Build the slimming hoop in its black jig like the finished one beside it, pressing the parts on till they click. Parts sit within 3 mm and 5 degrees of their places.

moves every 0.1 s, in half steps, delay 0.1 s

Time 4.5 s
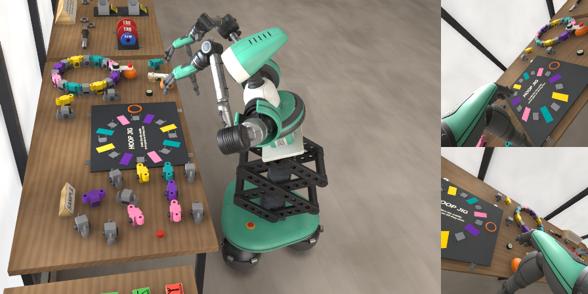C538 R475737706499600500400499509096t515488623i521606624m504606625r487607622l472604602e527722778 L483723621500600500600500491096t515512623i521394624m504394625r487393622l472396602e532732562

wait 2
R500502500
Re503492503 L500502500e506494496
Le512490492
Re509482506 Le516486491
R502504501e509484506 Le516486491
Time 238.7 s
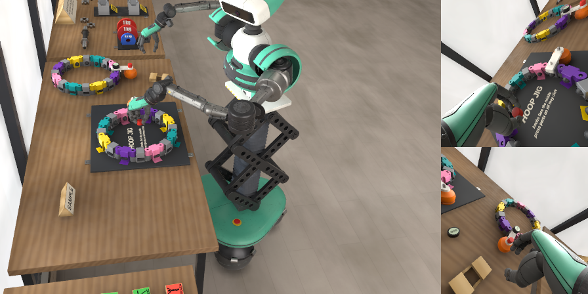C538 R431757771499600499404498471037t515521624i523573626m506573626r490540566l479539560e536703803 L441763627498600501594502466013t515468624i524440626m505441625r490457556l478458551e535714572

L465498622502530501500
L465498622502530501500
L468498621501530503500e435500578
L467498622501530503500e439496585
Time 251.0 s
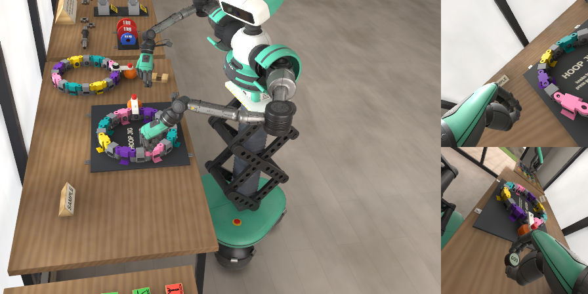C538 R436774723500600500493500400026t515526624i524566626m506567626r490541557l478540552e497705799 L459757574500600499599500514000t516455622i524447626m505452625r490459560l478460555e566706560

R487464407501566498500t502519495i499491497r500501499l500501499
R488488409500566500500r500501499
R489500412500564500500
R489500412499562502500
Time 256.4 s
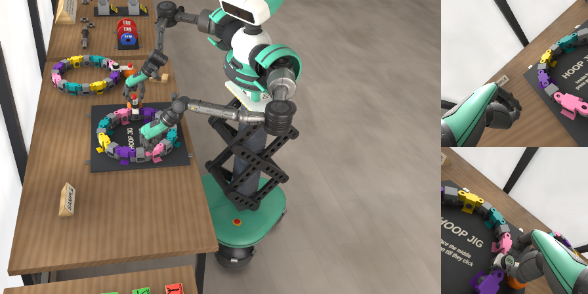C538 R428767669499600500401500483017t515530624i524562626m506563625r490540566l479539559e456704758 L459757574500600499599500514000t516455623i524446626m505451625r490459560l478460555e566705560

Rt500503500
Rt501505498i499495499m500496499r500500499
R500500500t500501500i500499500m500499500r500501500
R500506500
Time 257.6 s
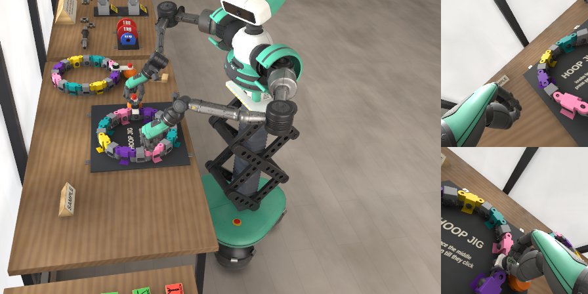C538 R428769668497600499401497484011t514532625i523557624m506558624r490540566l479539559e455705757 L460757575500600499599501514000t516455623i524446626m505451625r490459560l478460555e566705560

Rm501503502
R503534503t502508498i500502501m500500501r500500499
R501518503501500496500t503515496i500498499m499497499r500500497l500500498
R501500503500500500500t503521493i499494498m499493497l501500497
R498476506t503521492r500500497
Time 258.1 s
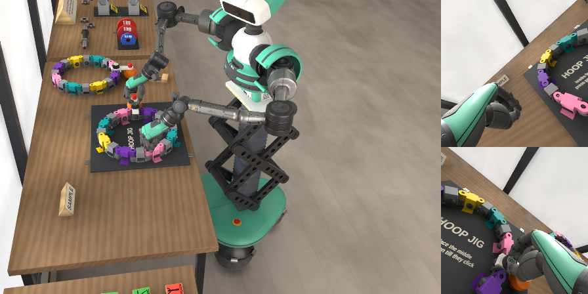C538 R428769668498600499401498483009t514534624i523559624m506556624r490540565l478539558e455705757 L459757574500600499599500514000t516455623i524446626m505451625r490459560l478460555e566706560

R495452513500502500500t502515494m500497499
R490436537500504500500t501499500i500504501m500505502
R485434565500504500500t500481503i501515502m501517503r500500502l500500502
R476448589500506500500t499470504i502522502m501524503e546482580
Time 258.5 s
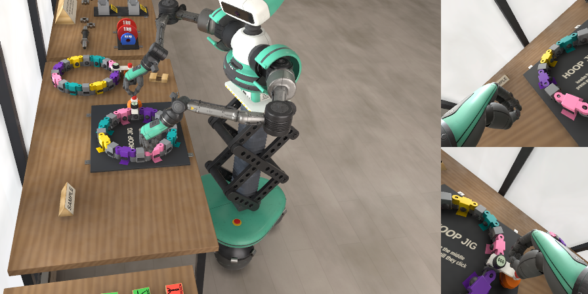C538 R426759674497600499401497485000t516545621i523557624m506556623r490540563l479539556e457702762 L459757574500600500599500514000t516455623i524446626m505451625r490459560l478460555e566706560

R472470605501506498500t499473503i501519501m500520501r500500502e558490587
R470482609501506498500r500500502l500500502
R470482609501508498500
R471484607501508498500
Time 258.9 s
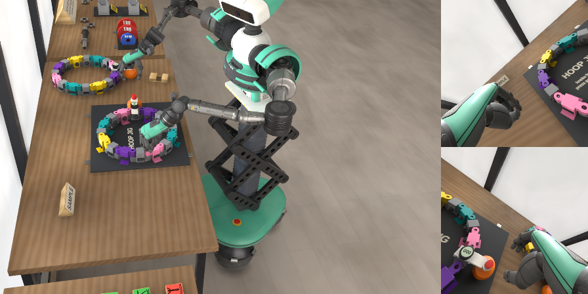C538 R420752696498600499401498490049t515515625i524579625m506579625r490540566l479539559e469700780 L459757574500600500599500514000t516455623i524446626m505451625r490459560l478460555e566706560

R473486601501506498500
R479488582500504500500
R484492558502504501500
R491494529
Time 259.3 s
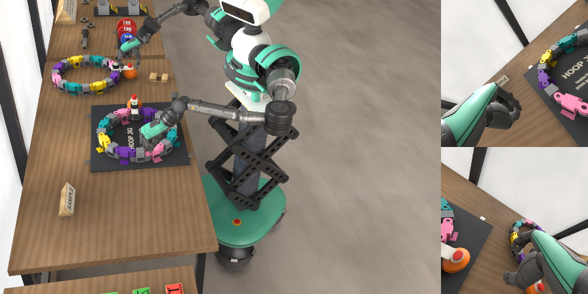C538 R415750716499600499400499494050t515514624i524579625m506580625r490540566l479539560e483702792 L459757574500600500599500514000t516455623i524446626m505451625r490459560l478460555e566706560

hold
R500500500
hold
R501502496t500498500i500502500m500502500 Lt499501499
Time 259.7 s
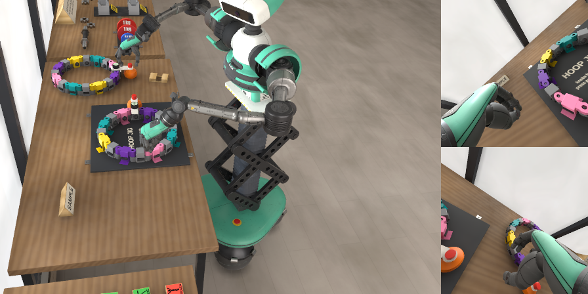C538 R415749718499600500400499495050t515514624i524579625m506580625r490540566l479539560e485703793 L459757574500600500599500514000t516455623i524446626m505451625r490459560l478460555e566706560

R506506479501498498500
R513512456501496498500
R520518426500492500500
R528524406500490500500
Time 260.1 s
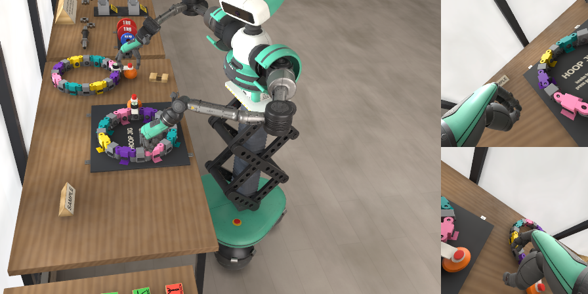C538 R417752709499600500400499492054t515513624i524581625m506582625r490540566l479539560e479702789 L459757574500600499599500514000t516456622i524447626m505451625r490459560l478460555e566706560

R533528395499490497500e433488441
R531528394499490497500e433490431
R528526395500488500500e437496426
R530526402500488500500e445502427
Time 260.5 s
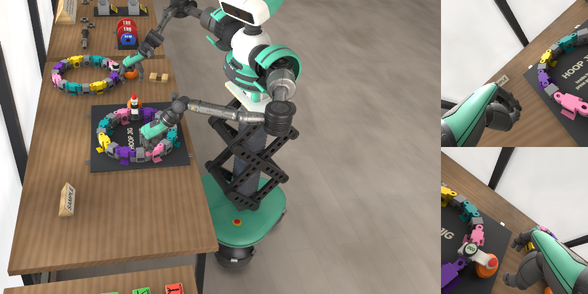C538 R423757689500600500401500485054t515512624i524581625m506582625r490540566l479539560e468701779 L459757574500600499599500514000t516456622i524447626m505451625r490459560l478460555e566706560

R524522421500492500500e457502434
R517514445498494499500
R509506471
R503502493
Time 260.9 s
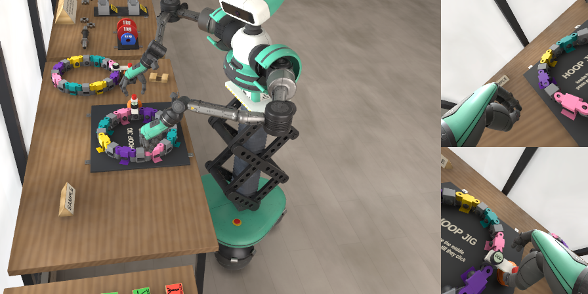C538 R427761674501600500402501479054t515512624i524581625m506582625r490540566l479539560e459701765 L459757574500600500599500514000t516456622i524447626m505451625r490459560l478460555e566705560

hold
hold
hold
hold
hold
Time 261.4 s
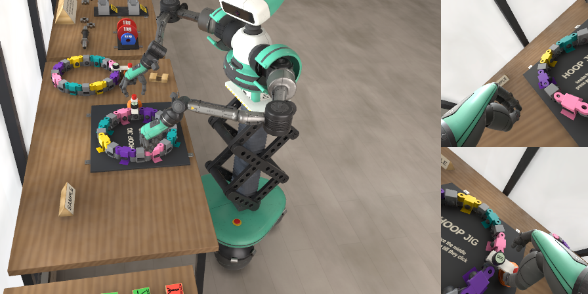C538 R427761674501600500402501479054t515512624i524581625m506582625r490540566l479539560e459701764 L459757574500600500599500514000t516456622i524447626m505451625r490459560l478460555e566705560

R499516487502500501500
R499530476 Lt499499500
R499538476
R500536485
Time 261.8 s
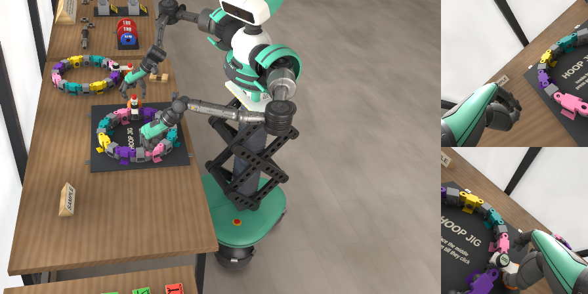C538 R427765670500600500402501479054t515512624i524581625m506582625r490540566l479539560e457702761 L459757574500600499599500514000t516455622i524447626m505451625r490459560l478460555e566705560

R501534492
R501530496499500502500 Lt499500500
R501520498
R500508500
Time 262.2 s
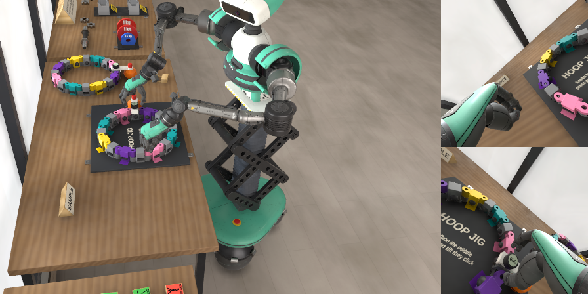C538 R427772669500600501402500479054t515512624i524581625m506582625r490540566l479539560e456705758 L459757574500600499599500514000t516455622i524447626m505451625r490459560l478460555e566705560

hold
Rt500503500i500497500m500498500
Rt500509500i500492500m500492500
Rt500512500i500488500m500488500
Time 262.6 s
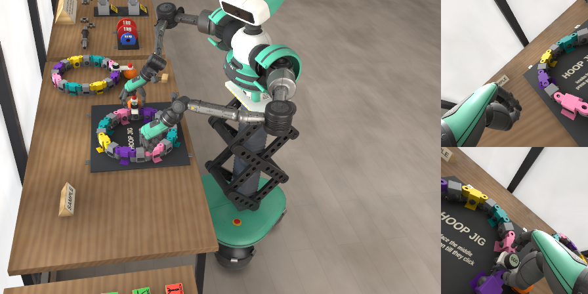C538 R427773669500600500402500479047t515516625i524578625m506579625r490540566l479539560e456706758 L459757574500600499599500514000t516455622i524447626m505451625r490459560l478460555e566705560

Rt500511500i500488500m500488500
Rt500511500i500488500m500488500
Rt500511500m500489500
Rt500503499i499499499m500499499
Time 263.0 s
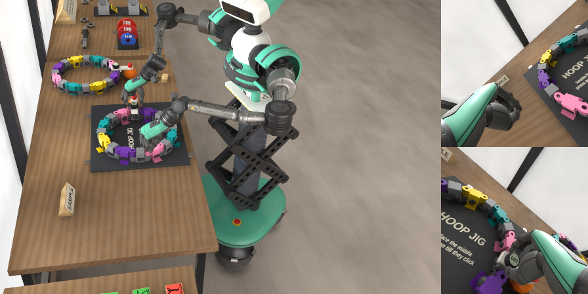C538 R427773669500600500402500479027t515524626i524565626m506567627r490540566l479539560e456706758 L459757574500600499599500514000t516455622i524447626m505451625r490459560l478460555e566705560

Rt501511496i499497498m500497497r500500498l500500498
Rt502518494i499494498m500494496r500500497l501500497
Rt502519495i499491498m500491497r500500497
Rt501518495m500490497r500500497l501501497
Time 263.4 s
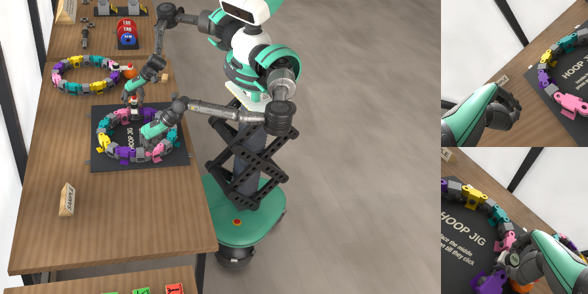C538 R427773669500600500402500479026t515526624i524566625m506568625r490540564l479539557e456706758 L459757574500600499599500514000t516455622i524447626m505451625r490459560l478460555e566706560

Ri498490498r500500497
Rr500500497l500500498
Rr500500497l500500498
hold
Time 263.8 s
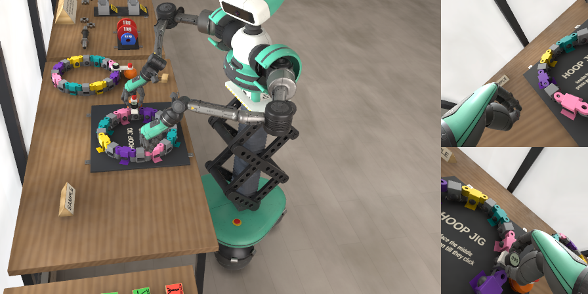C538 R427773669500600500402500479025t515526624i524565626m506567625r490540560l479540555e456706758 L459757574500600499599500514000t516455622i524447626m505451625r490459560l478460555e566705560

Rt500514497i499494498m500493498r500501497l500501498
R504498501t500513497l500501498
R506498500
Rr499501499l500501499
hold
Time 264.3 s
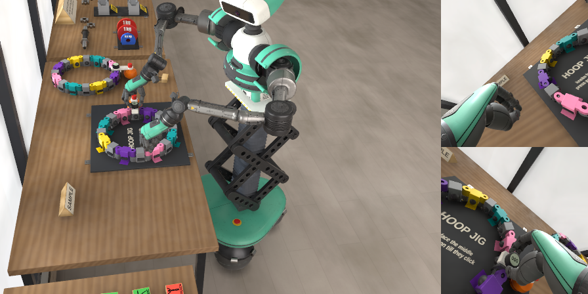C538 R428773669500600500402500479026t514526624i524565625m506568626r491541557l479541552e456706758 L459757574500600499599500514000t516455622i524447626m505451625r490459560l478460555e566705560

hold
Rt501507499i500497500m500497499
Rt500501500i500499500m500499500r501500500
Rt500499500i500501500m500501500
Rt500499500i500502500m500502500
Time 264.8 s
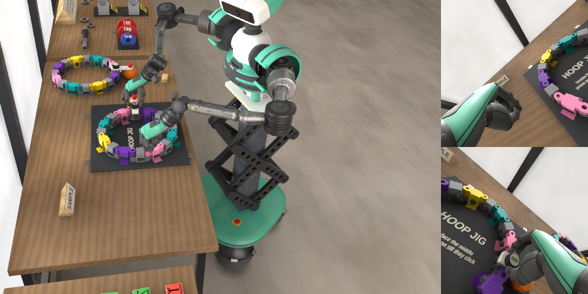C538 R428773669500600500402500479027t514525625i524566626m506568626r490541557l478542551e456706758 L459757574500600499599500514000t516455622i524447626m505451625r490459560l478460555e566705560

Rt500499500i500503500m500502500
Rt500498500i500503500m500503500
Rt500494500i500507500m500506500r499499504l500499501
Rt501495500l500498505
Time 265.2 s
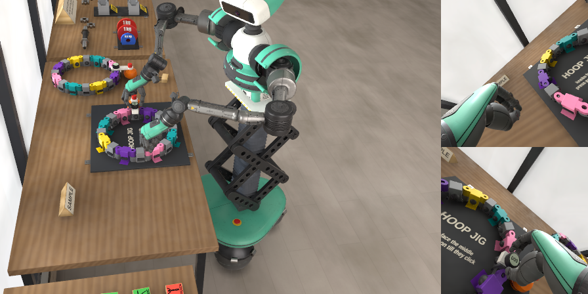C538 R428773669500600500402500479033t514522625i524569626m506572626r491541557l478541551e456706758 L459757574500600499599500514000t516455622i524447626m505451625r490459560l478460555e566705560

Rl500499504
Rr500500505
Rl500500502
Rr500500504
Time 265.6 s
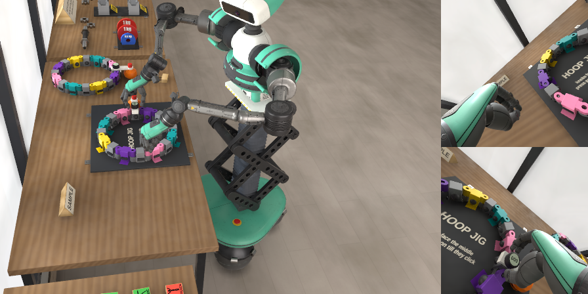C538 R428773669500600500402500479042t515518625i524575626m506576626r490540562l478540556e456706758 L459757574500600499599500514000t516455622i524447626m505451625r490459560l478460555e566705560

R499486502l500500502
R499462502e502480507
R495438517500502500500t500496500i500505500m500503500l501500502e508470518
R490420541500504500500
